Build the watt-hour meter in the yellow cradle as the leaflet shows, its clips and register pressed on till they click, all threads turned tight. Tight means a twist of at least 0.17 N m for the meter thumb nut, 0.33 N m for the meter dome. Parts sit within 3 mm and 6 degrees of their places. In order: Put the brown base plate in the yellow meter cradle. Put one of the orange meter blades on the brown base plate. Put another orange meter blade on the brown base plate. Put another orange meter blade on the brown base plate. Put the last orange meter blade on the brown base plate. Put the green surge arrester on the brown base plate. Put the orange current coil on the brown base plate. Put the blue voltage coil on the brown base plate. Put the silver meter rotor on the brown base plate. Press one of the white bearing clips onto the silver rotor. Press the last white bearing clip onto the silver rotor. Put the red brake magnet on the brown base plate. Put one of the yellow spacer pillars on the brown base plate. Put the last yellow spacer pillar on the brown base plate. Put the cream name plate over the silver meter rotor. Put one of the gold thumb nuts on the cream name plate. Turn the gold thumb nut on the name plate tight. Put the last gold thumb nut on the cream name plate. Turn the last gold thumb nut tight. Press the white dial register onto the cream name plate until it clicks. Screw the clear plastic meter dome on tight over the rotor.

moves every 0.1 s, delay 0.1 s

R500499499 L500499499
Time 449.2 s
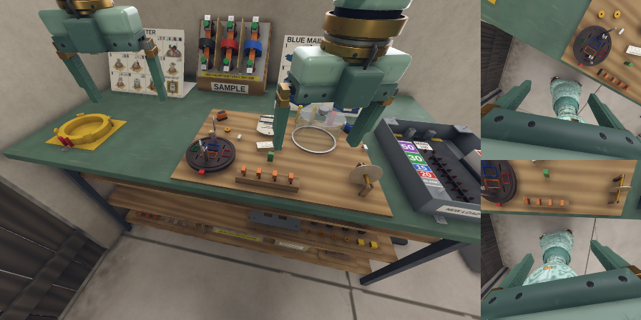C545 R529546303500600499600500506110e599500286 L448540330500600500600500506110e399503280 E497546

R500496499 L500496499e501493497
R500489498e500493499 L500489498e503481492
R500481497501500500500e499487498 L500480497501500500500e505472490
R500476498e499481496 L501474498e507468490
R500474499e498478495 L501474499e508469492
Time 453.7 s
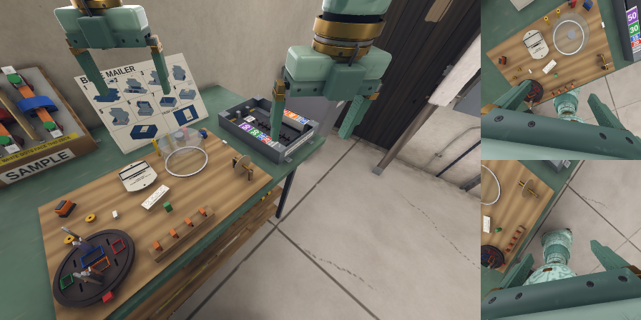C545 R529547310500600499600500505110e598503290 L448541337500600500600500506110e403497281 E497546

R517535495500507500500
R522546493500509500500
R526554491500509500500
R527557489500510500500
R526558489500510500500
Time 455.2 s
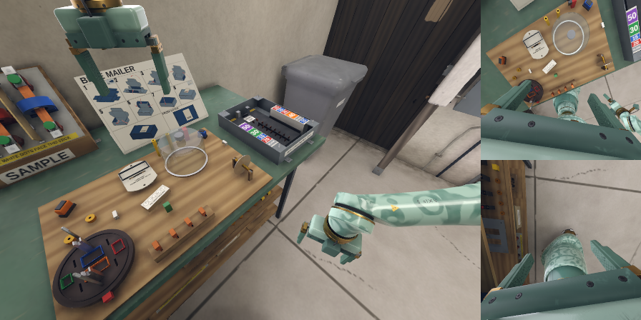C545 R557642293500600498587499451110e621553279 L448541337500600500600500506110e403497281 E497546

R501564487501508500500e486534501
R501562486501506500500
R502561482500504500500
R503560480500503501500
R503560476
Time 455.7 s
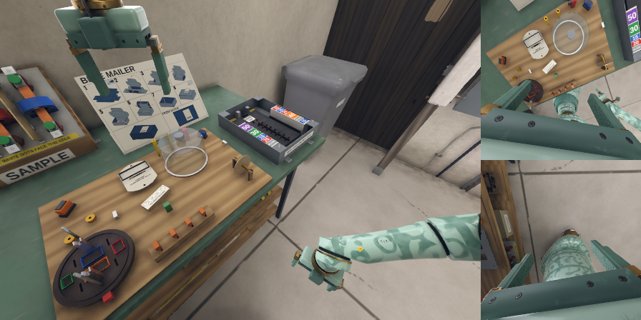C545 R558677285500600498581499441110e613573278 L448541337500600500600500506110e403498281 E497546

R504559473501500500500
R504556472
R503557471
R503557471e471534484
R503554472e466532484
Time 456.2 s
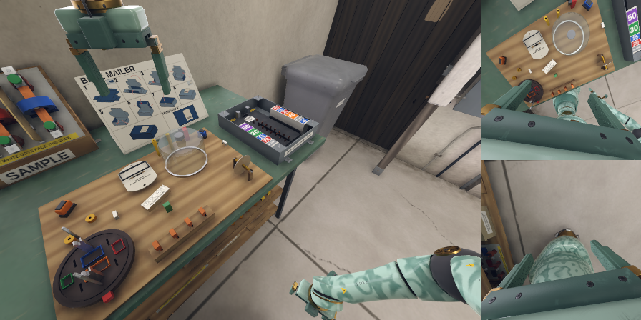C545 R560708271500600499580499440110e602594269 L448541337500600500600500506110e403498281 E497546

R502547477
R502538481
R502526486500500500500
R501516492
R501508497
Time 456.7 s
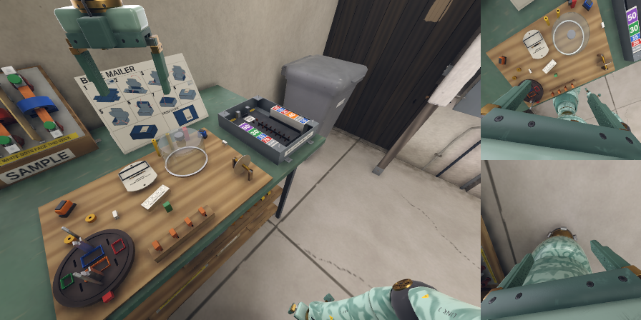C545 R561732259500600499580500440110e585608258 L448541337500600500600500506110e403498281 E497546

R501502499
hold
hold
E502500
E516500
E543499
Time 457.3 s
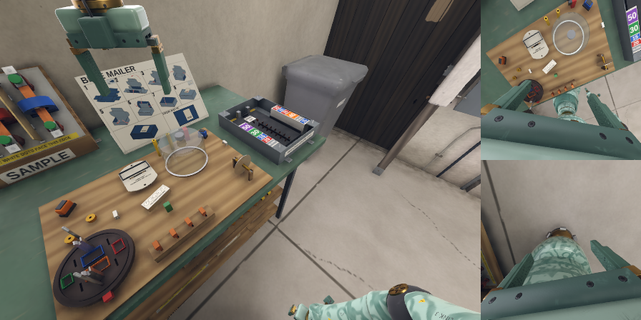C545 R561734258500600499580500440110e583610256 L448541337500600500600500506110e403498281 E497546

E576498
E608497
E629497
E640497
E637497
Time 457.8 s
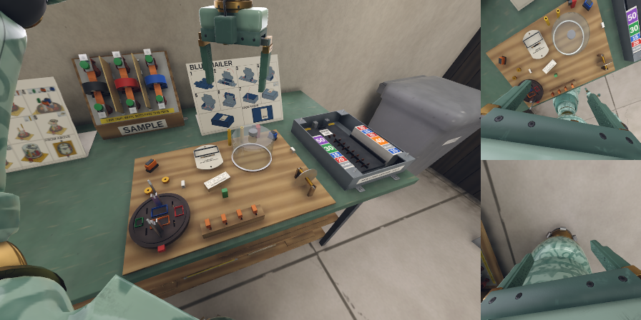C545 R567734225499600499541500409110e585610213 L506541348500600500590500457110e440498321 E525545

E622497
E595497
E559498
hold
hold
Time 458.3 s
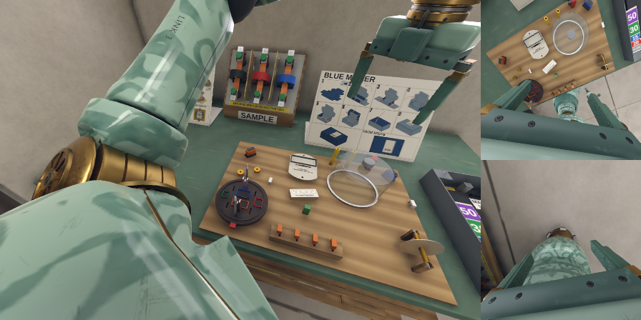C544 R554734190499600500487500401110e564610170 L568541327500600500554500416110e497498338 E557544

hold
hold
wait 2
L493505501500498500494
L484512503500495500478
L471520506500491500500
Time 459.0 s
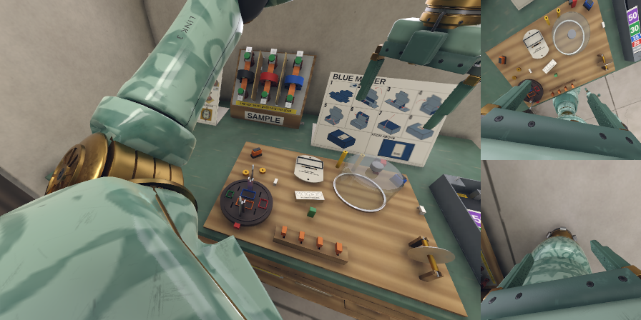C544 R553734188499600500485500401110e562610169 L568542326499600500553500415105e498498339 E558544

L461528508500488500483
L455533509500486500500
L454534510500485500482
L453535510500485500500
L452536510499485500489
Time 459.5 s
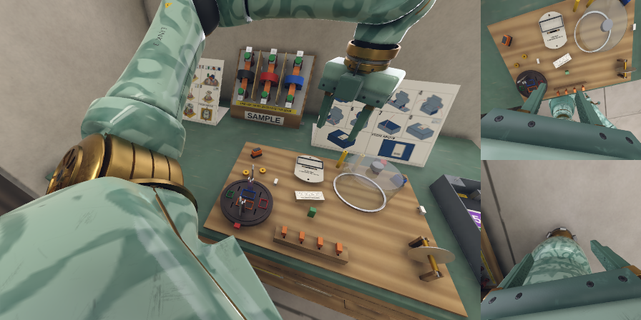C544 R554734188499600500485500401110e562610168 L548558330500600501571500430053e478505350 E558544

L452535510499485501500
L453535509500485501500
L453535510500485500500
L454535510500486500500
L460533508500488501500
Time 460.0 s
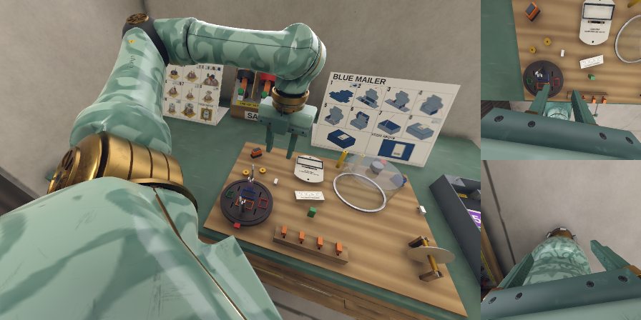C544 R554734188499600500485500401110e562610168 L521578335501600500588499453042e451522355 E558544

L468530506500490501497
L480523505500493501497
L490514502
L497506501
hold
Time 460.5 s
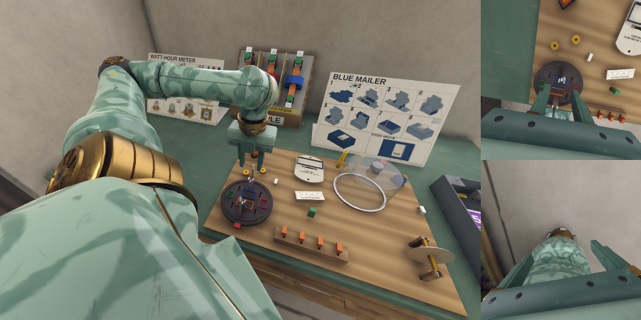C544 R554734188499600500485500401110e563610168 L507593338500600500595500468039e435537352 E558544

L500500500
hold
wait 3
L501501500
L502505500
L502511500
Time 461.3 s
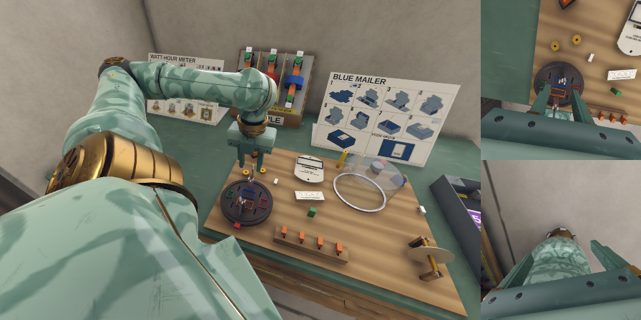C544 R554734188499600500485500401110e562610168 L507593339500600500595500468039e436537352 E558544

L502517500
L501522500
L500524500
L499525500e503505501
Re501501498 L500524500e504507502
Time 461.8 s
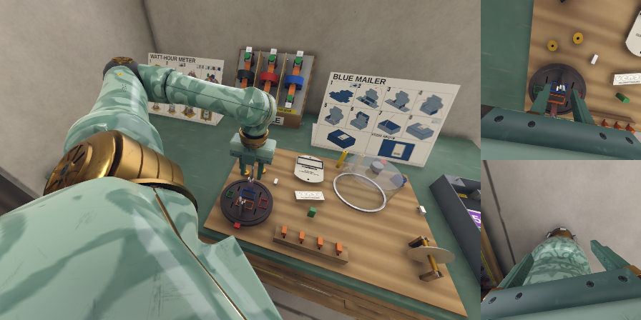C544 R554734188499600500485500401110e562610168 L507604339500600500595500468039e437537353 E558544

L500521500500500500500
L499516499
L500510499
L500505500
hold
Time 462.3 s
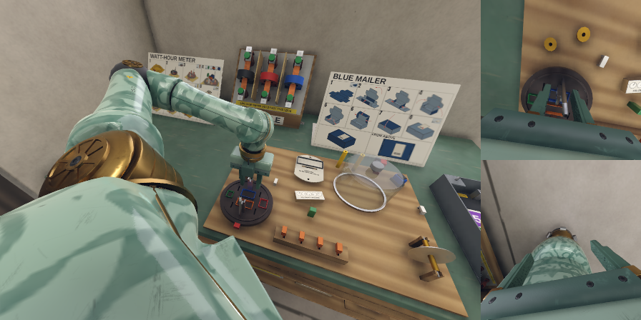C544 R554734188499600500485500401110e563610168 L507614338499600500595500468039e440539354 E558544

hold
L500499500500500500461
hold
hold
hold
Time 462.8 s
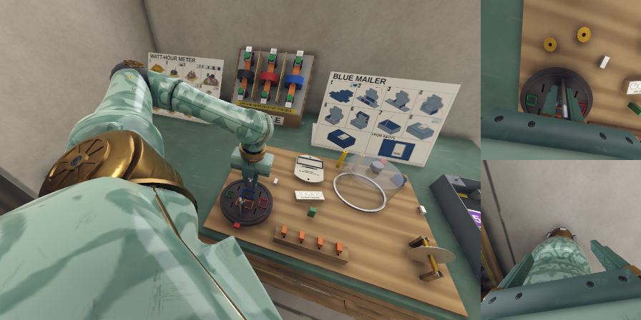C544 R554734188499600500485500401110e563610168 L507614339499600500595500468015e440539354 E558544

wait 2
L500495499
L499489500
L495481504
L489474510
L477473520
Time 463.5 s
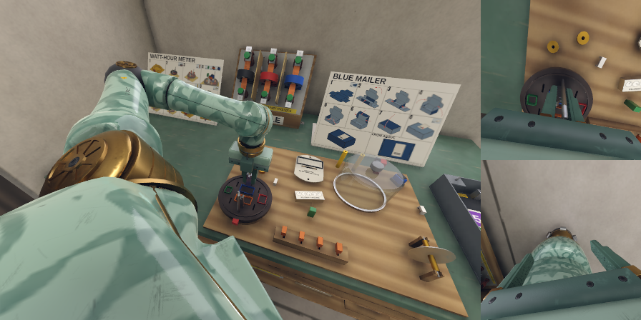C544 R553734188499600500485500401110e562610168 L506608340500600500595500468016e437539353 E558544

L466476530
L458483536
L453490539
L450495538
L447498536e473517471
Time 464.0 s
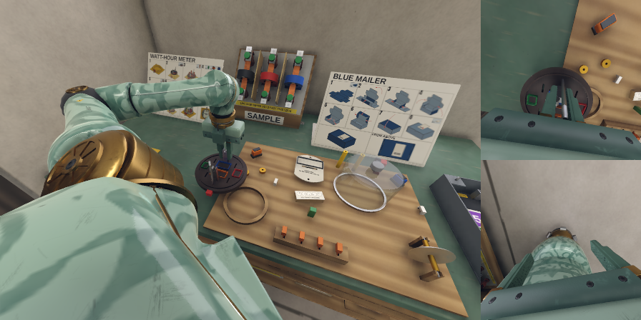C544 R554734188499600500485500401110e563610168 L485599358500600499595500467016e417548340 E558544

L445499534e478517473
L445500532501499500500e483514476
L444499530e486514478
L442498527e490511482
L441499524e492508485
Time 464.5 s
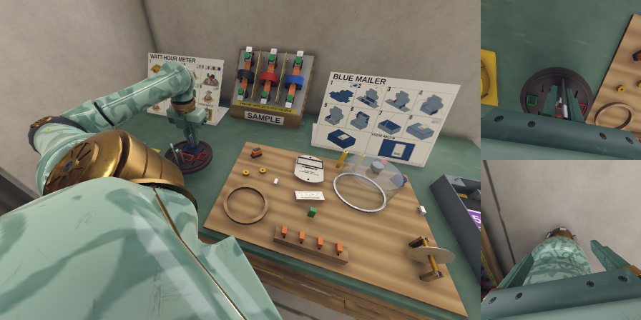C544 R554734188499600500485500401110e562610168 L455599376501600500595500468016e406557326 E558544

L439499522e495510488
L438499519e497509491
L438499517e499508494
L437499514e501506498
L436499511e502504501
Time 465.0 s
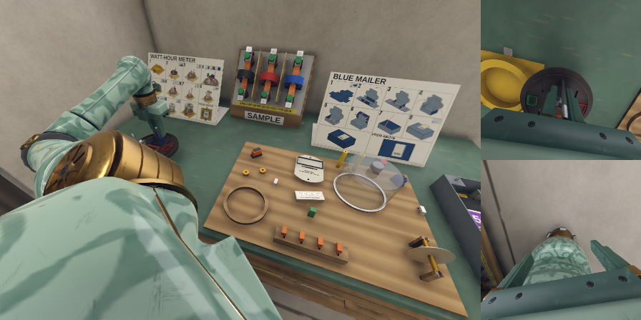C544 R554734188499600500485500401110e563610168 L422599387501600500595499468016e403562319 E558544

L437501509e504504503
L438504507e507504508
L445508504e509504510
L456511501
L473511500
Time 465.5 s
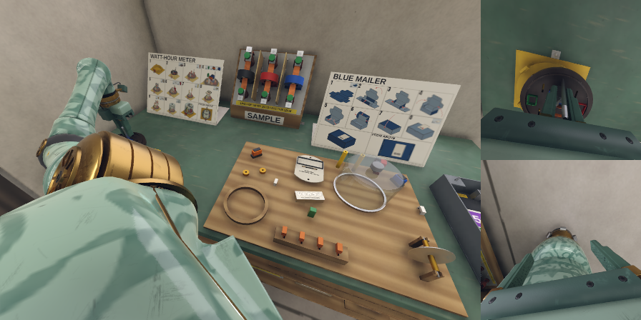C544 R554734188499600500485500401110e563610168 L390603391501600501595499468016e407565322 E558544

L487508500
R500500500 L495503500
hold
hold
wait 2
L500498500499500500500
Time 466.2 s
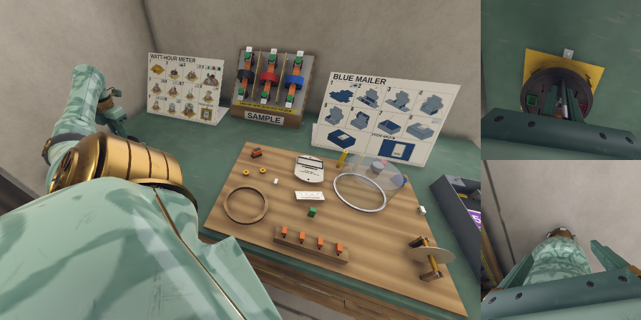C544 R554734188499600500485500401110e563610168 L384606391500600501595500468016e408566324 E558544

hold
L502501500499500501500
L503503500498501501500
L502503500
L501502500
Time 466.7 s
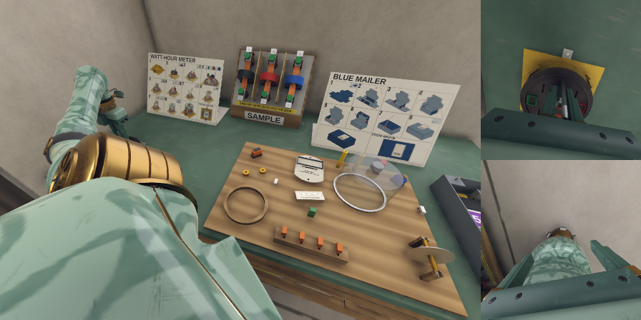C544 R554734188499600500485500401110e562610168 L385608392500600499595500468016e408565325 E558544

L500504500
L500506500
L500505499
L500502499
L500501499
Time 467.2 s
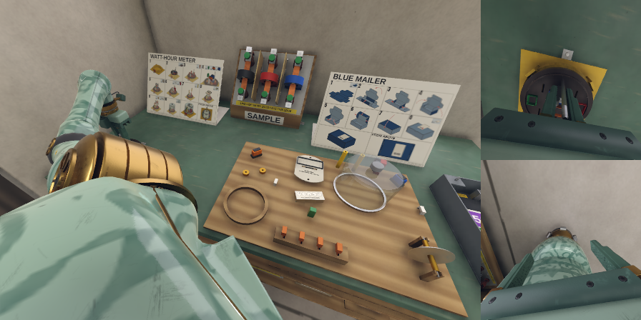C544 R554734188499600500485500401110e562610168 L385611392500600499595500468016e409566325 E558544

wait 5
L500498499
hold
hold
L500499499500500500510
L500499499500500500509
hold
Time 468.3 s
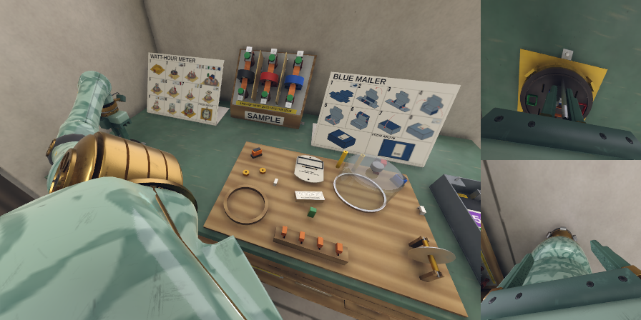C544 R554734188499600500485500401110e562610168 L385611392500600499595500467021e409567324 E558544

hold
hold
hold
L500493500
L500485500
L500474500
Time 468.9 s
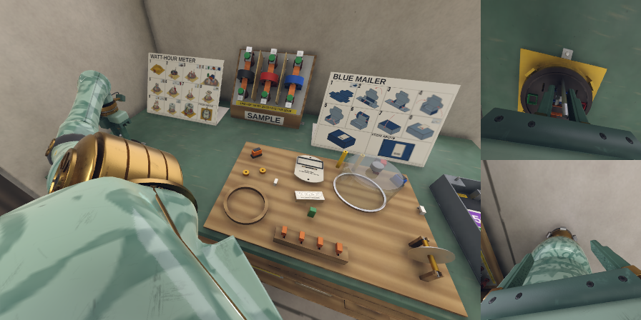C544 R554734188499600500485500401110e562610168 L385611392500600499595500467025e408566325 E558544

L500465500e497485505
L503462500500501500500e496482505
L510464501500504500500e492477499
L524473504500510500500e492478499
L540484507500516500500e496486499
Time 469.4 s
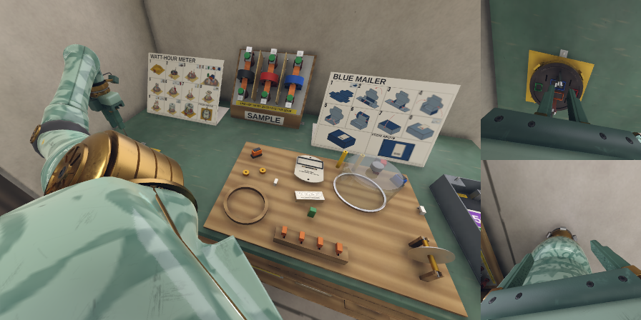C544 R554734188499600500485500401110e562610168 L387592392500600499594500465025e406557325 E558544

L553495509500521500500e501495503
L561502509499525499500e506500508
L564504506499527499500e509503511
L563504503500528499500e509502511
L564504500500529499500e510502511
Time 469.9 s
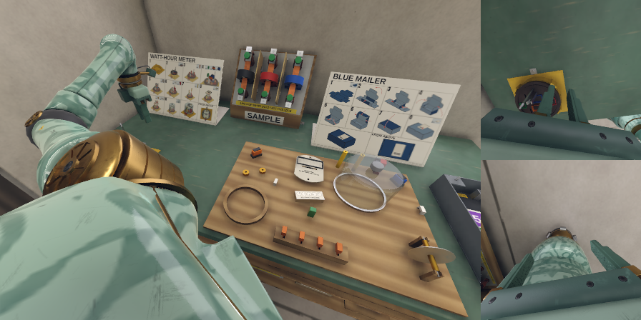C544 R554734188499600500485500401110e562610168 L416589396499600499572500430025e407554328 E558544

L565505497500530499500e512503513
L564505494500531498500
L563505490500531498500
L562505485500532499500
L561505481501533499500e515496515
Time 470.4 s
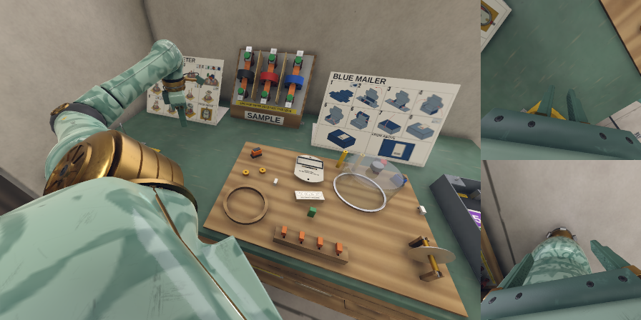C544 R554734188499600500485500401110e563610168 L451592393499600499522499403025e413553335 E558544

L560506477501534499500e515496514
L558505473500534499500e517494515
L555505468500534499500
L552505463500534498500
L549505458500534498500
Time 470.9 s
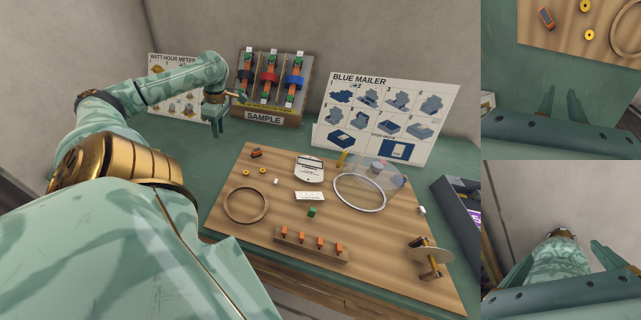C544 R554734188499600500485500401110e562610168 L483596379498600500460499409025e422549343 E558544

L546505456500533499500
L543505453500533499500
L539505450500532499500
L536505447499531499500
L533505445499531499500
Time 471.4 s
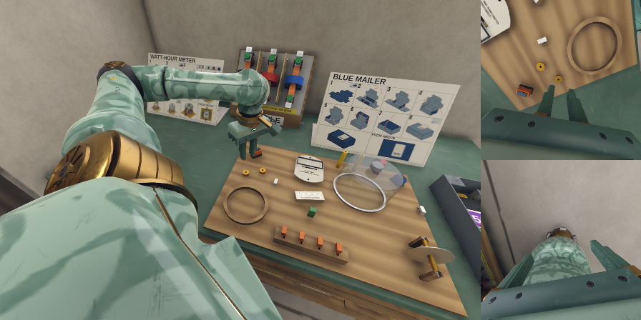C544 R554734188499600500485500401110e562610168 L507599354498600500413499450025e436538352 E558544

L530504443500530498500
L528504441500529498500
L525504440500528499500
L522504441499526499500
L518506447499522499500
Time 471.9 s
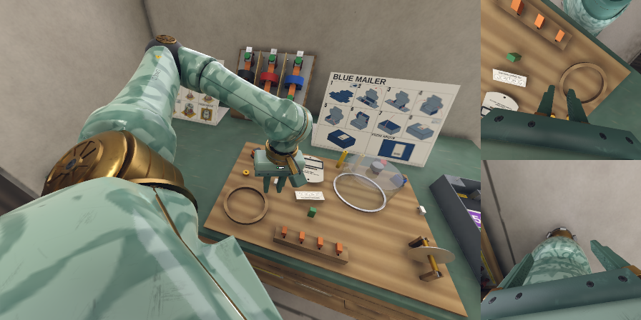C544 R554734188499600500485500401110e562610168 L523602322498600501400498504025e464528358 E558544

L514509456499519499500
L509509473499512498500
L505507487499506498500
L502503496
L501501499
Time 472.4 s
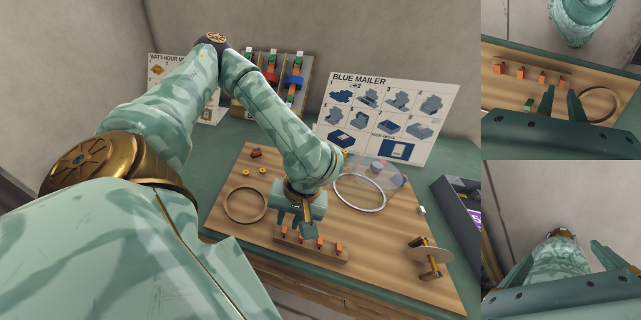C544 R554734188499600500485500401110e562610168 L528607302499600500405499532025e486527355 E558544

hold
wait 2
L500499500
L500500500
L500503500
L500506500
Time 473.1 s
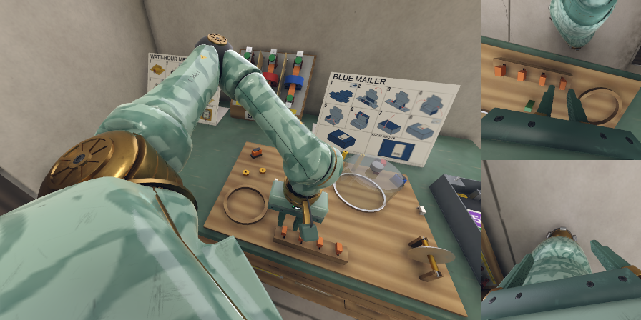C544 R554734188499600500485500401110e562610168 L529607302500600499405500532025e486528355 E558544

L500510499
L500514499
L500512500
L500507500
L500503499
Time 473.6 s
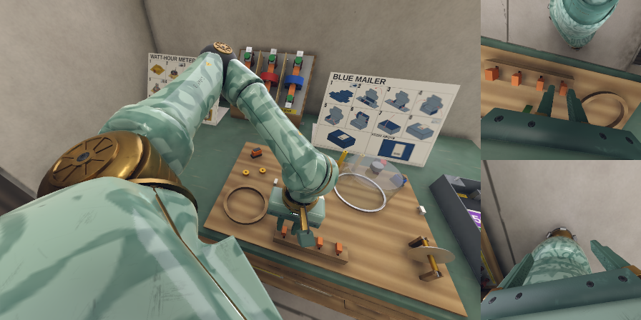C544 R554734188499600500485500401110e562610168 L529613302499600499405500532025e487532356 E558544

hold
hold
L500500500500500500475
hold
hold
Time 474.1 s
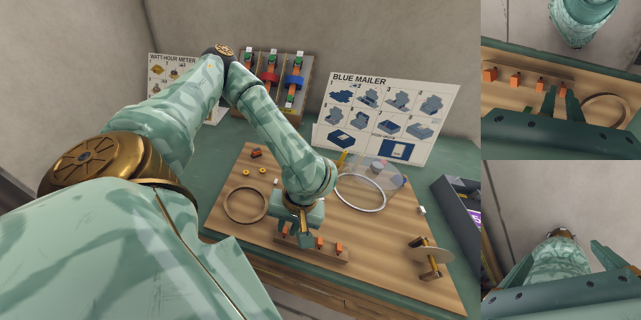C544 R554734188499600500485500401110e562610168 L529614302500600499405500532011e488532355 E558544

hold
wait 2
L499495500
L499489500
L500481500
L500474502500499500500
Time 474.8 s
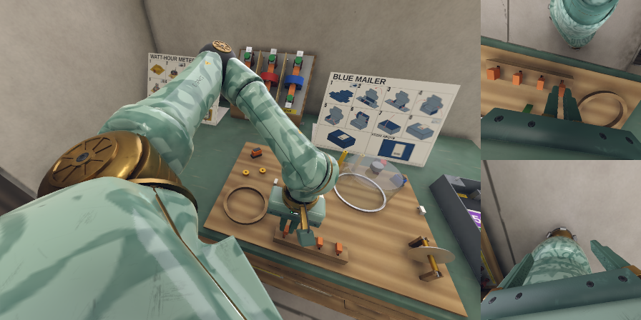C544 R554734188499600500485500401110e562610168 L529611302500600499405500532011e487531355 E558544

L497473510500496500500
L493476521500492500500
L488481537500486501500
L484485550501480501500
L481489556501477500500
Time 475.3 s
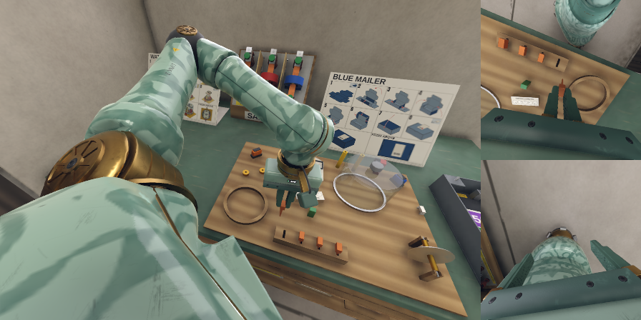C544 R554734188499600500485500401110e562610168 L525598315500600499401500515011e472525357 E558544

L478491557501476500500
L475493558501475501500
L473493557501474501500
L471493556501473501500
L468493554501472501500
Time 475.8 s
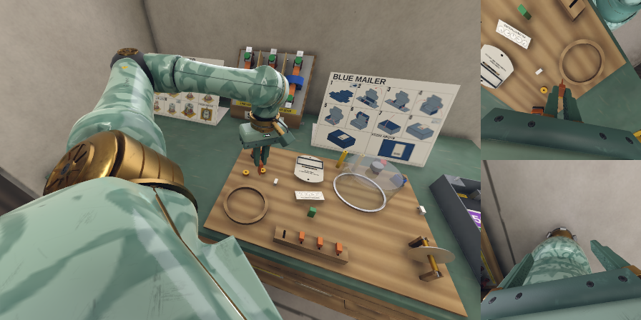C544 R554734188499600500485500401110e562610168 L512593346500600499405500468011e442534354 E558544

L464493552501471501500
L462493550501471501500
L458493548501470501500e478518486
L455493545501469501500e481518487
L452492541501468501500
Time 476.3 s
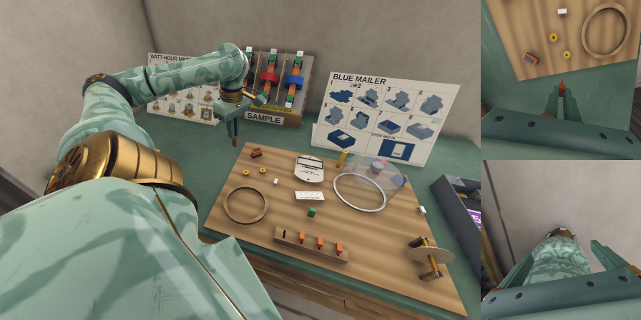C544 R554734188499600500485500401110e562610168 L492589373500600499436500423011e426544347 E558544

L449492537500468501500
L445492534500468501500
L444492529501468501500e486507488
L441492524501468501500e487508488
L440493520500469501500
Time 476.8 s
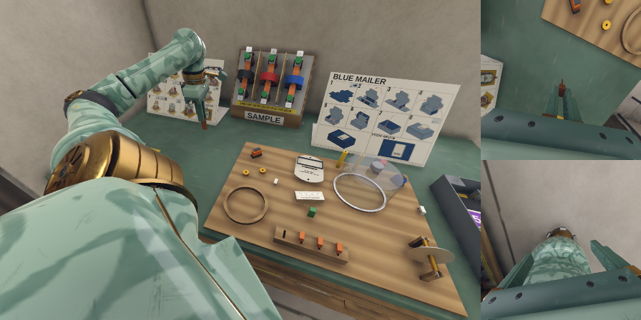C544 R553734188499600500485500401110e562610168 L463585392501600500491500400011e418550340 E558544

L439493516500469501500
L438492511500470502500e485491487
L437492507500470502500
L437492504501471501500
L437493500501472501500
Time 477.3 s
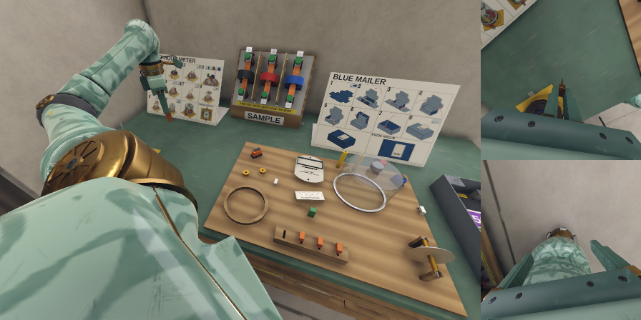C544 R554734188499600500485500401110e562610168 L429581398501600499547499412011e410549333 E558544

L436493497500473501500
L436493494500474501500
L437495492500474502500
L439499490500476502500
L445506489500479501500
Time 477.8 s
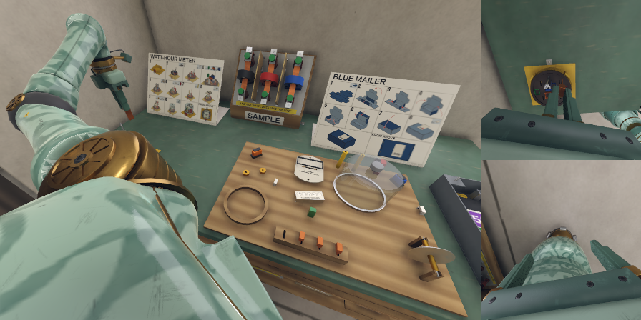C544 R554734188499600500485500401110e562610168 L398578396501600500581499441011e405545328 E558544

L457521490500483501500e499510498
L469536493500488501500
L481544496500493501500
L489545498500496501500
L494532499500498501500
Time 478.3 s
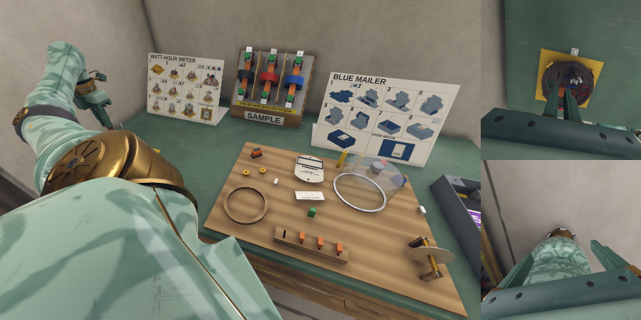C544 R554734188499600500485500401110e562610168 L377595391501600500594499466011e405550326 E558544

L498518499
L500507500
hold
hold
hold
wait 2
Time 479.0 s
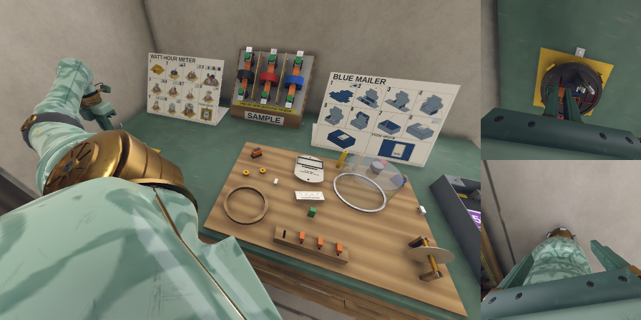C544 R554734188499600500485500401110e562610168 L376602392500600500595500467011e405554326 E558544

hold
L499502499501499502500
L499504499501499503500
L500504499
L501503500
L500504500
